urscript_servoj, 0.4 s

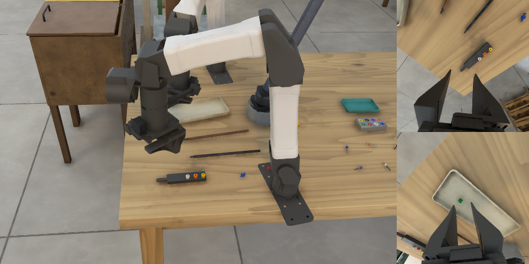R joints 54 17 102 62 91 -93, 300 -52 50, 2 -1 -100, -55 -83 0, 34. L joints 17 11 97 72 89 44, 327 183 104, 0 -1 -100, -44 90 -1, 50. Camera 452 842 708, -21 -73 -64, -97 25 4
servoj([0.9409, 0.2948, 1.7735, 1.0761, 1.5915, -1.6148]) # right
rq_move(139) # right
servoj([0.3035, 0.1867, 1.6897, 1.2595, 1.5607, 0.7635]) # left
rq_move(86) # left

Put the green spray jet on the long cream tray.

servoj([0.9023, 0.1768, 1.6959, 1.2499, 1.5915, -1.6569]) # right
rq_move(85) # right
